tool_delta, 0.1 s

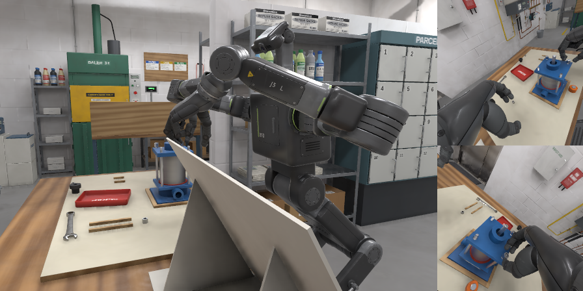R -123 147 1040, -10 99 -6, -92 -11 -39, 19, tips 15 30 124, 24 64 126, 6 63 125, -10 41 66, -21 39 59. L -66 112 748, 6 94 33, 99 0 -16, 49, tips 15 -15 124, 23 -79 126, 7 -79 125, -10 -40 66, -22 -39 59. Base. Camera 343, 0 16 99, 100 -1 0

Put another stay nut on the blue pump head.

R497505468500503497499t500499500i500500500m500500500l500500500 L492476519500494505481t500490500i500512500m500512500r500500500l500500500 B500500500
